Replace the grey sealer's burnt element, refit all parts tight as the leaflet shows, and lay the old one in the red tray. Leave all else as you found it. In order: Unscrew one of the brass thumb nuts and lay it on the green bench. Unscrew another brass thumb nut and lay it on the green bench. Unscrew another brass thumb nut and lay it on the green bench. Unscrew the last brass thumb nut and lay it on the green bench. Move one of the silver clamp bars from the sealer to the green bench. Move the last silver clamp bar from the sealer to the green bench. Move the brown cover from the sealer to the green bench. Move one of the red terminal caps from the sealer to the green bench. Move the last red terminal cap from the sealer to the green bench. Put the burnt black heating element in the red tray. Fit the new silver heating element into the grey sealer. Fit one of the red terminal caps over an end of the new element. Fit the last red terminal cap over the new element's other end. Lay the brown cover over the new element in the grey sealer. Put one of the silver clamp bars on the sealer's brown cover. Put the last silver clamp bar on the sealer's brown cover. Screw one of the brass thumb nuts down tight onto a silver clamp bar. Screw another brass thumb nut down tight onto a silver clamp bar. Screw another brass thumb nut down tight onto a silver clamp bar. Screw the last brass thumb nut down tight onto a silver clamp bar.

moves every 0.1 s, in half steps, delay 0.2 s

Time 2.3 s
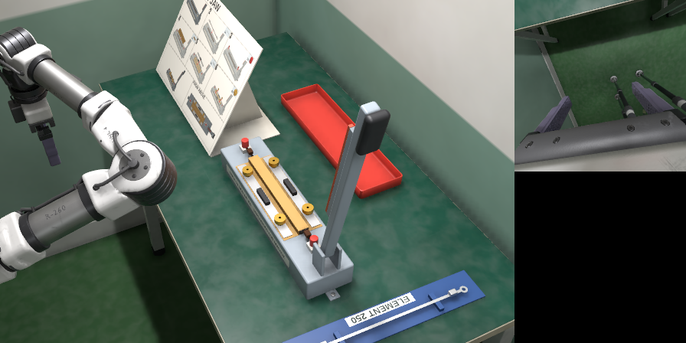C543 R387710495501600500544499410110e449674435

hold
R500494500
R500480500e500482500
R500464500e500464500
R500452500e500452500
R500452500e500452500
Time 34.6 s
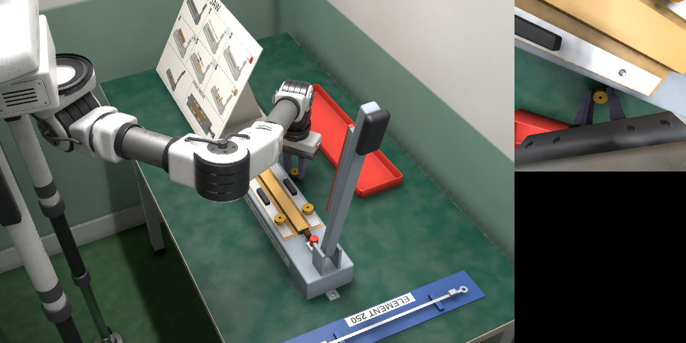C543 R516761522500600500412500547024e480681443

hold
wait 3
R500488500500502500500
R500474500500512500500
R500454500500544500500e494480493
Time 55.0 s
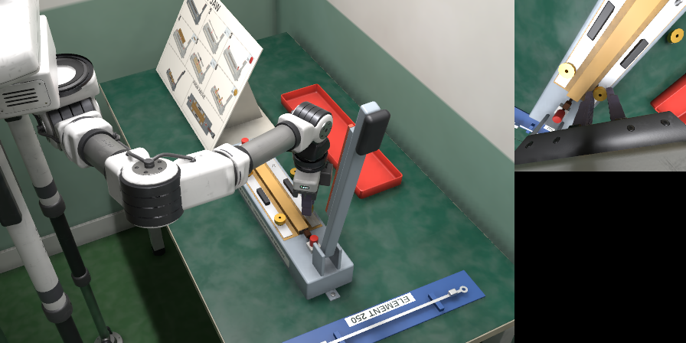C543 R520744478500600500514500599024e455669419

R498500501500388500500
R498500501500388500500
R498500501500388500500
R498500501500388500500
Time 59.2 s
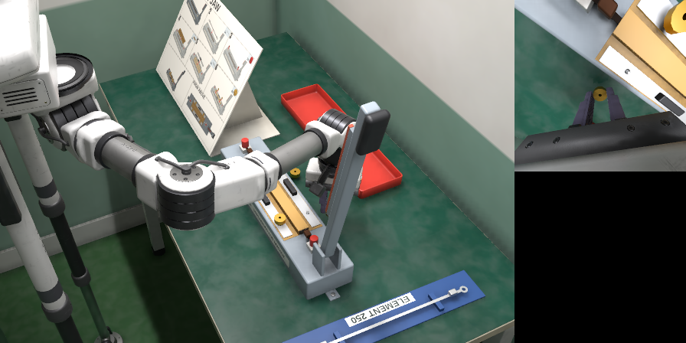C543 R533755483500600500407500537024e467679426

R499522498499524498500
R500512500
hold
R500504500501500502500
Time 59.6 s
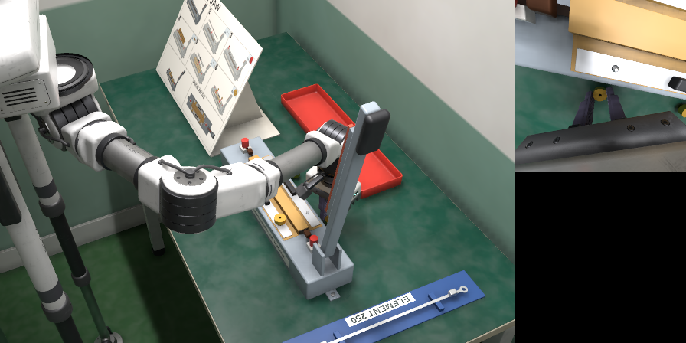C543 R533760483500600500424500565024e467681426

hold
hold
R500502500500500500510
R500500500500500500508
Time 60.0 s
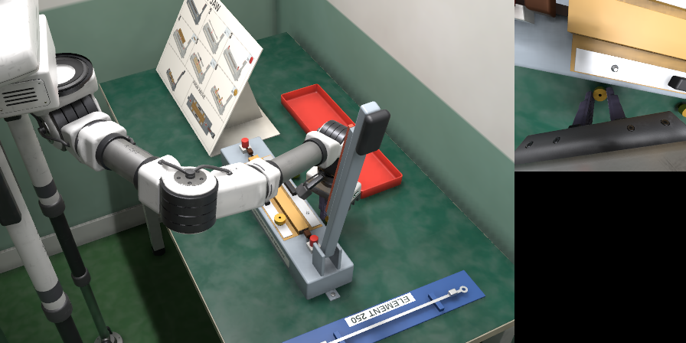C543 R533760483500600500424500565024e467682426

hold
hold
hold
hold
hold
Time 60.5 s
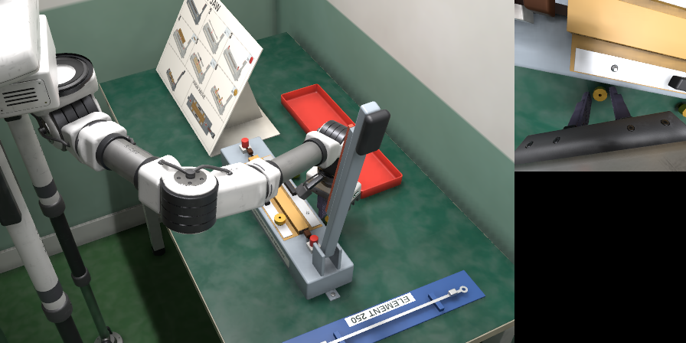C543 R533760483500600500424500565034e467682426

hold
R500488500500504500500
R500474500500514500500
R500454500500548500500
R500440500500584500500
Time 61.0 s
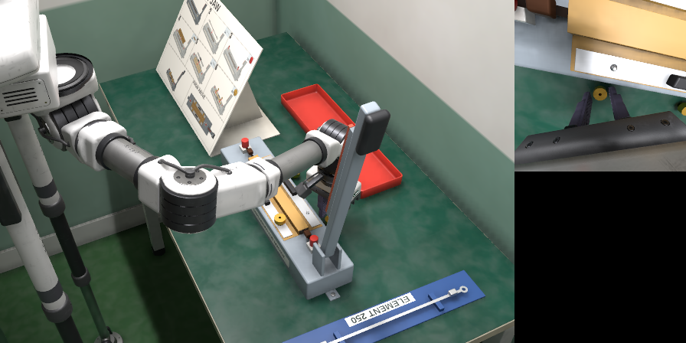C543 R533759483500600500425500567032e467681426

R500432500500606500500
R496432499500612500500
R486442496500614500500
R476452490500614500500
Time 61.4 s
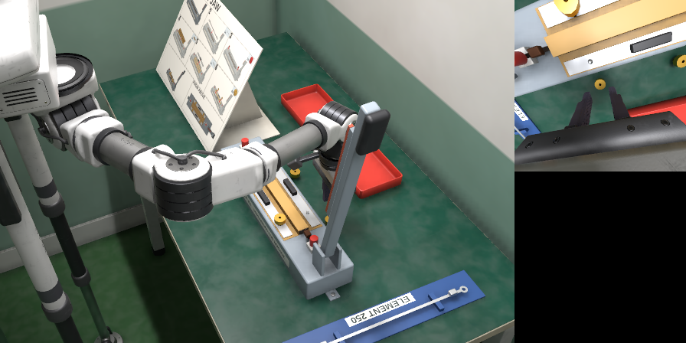C543 R533747483500600500475500597032e466674426

R462468484502614499500
R450480477500614500500
R440492473501616502500
R436498472501616502500e446476470
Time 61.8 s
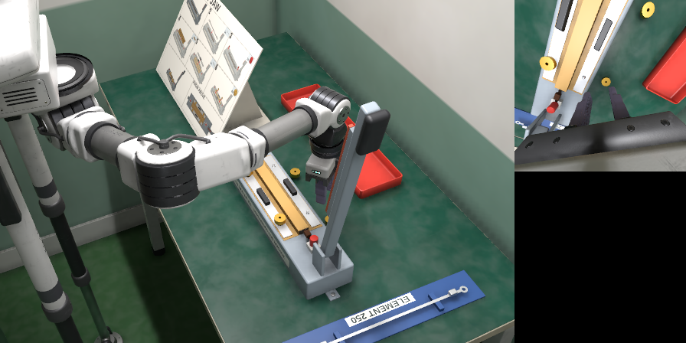C543 R527738481501600500552500586032e461665424

R434500471502616501500e442498462
R434500471500614500500e440496465
R438504472501614502500
R445510476501608502500
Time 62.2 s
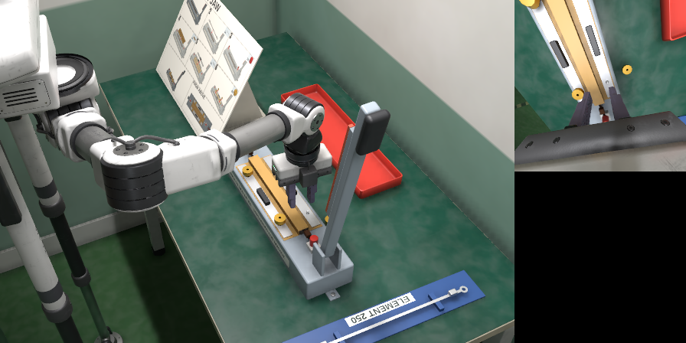C543 R514737475500600500598500522032e450660418

R465518485501586502500
R483520492500558500500
R498514499500530500500
hold
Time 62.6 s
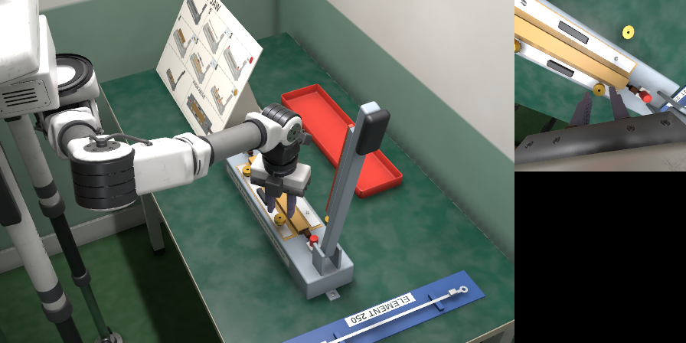C543 R505740471500600500590500456032e440655415

hold
hold
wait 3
R498506501500502500500
R498514501
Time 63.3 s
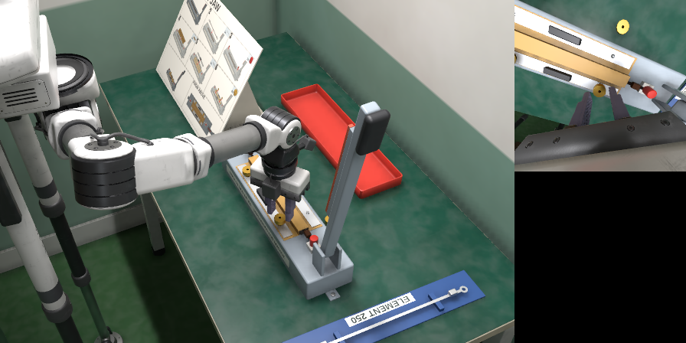C543 R505741471500600500586500449032e440655415

R498518501500502500500
R498516501
R498510501
hold
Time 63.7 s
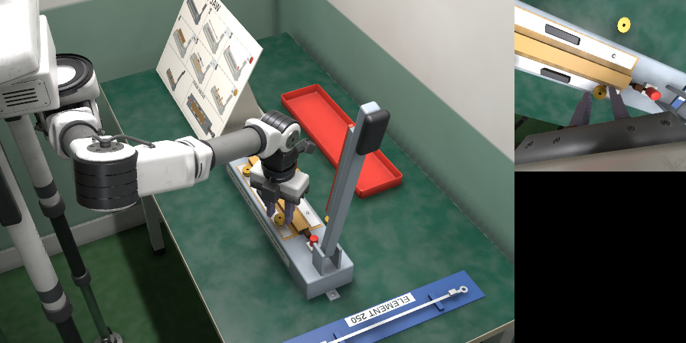C543 R504744471500600500585500447032e441656415

hold
R500500500500500500485
hold
hold
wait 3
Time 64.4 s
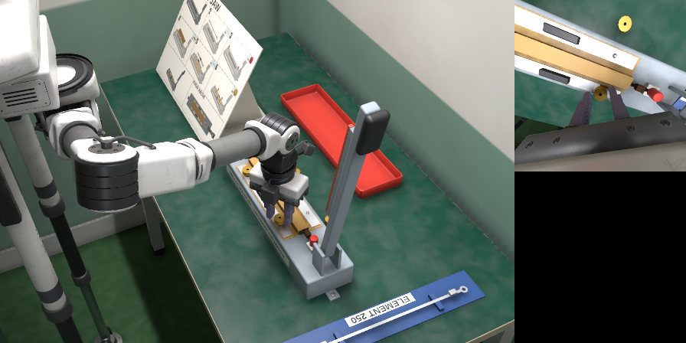C543 R504745471500600500585500447032e441656415

hold
hold
R501500502500454500500
R501500502500408500500
R501500502500382500500
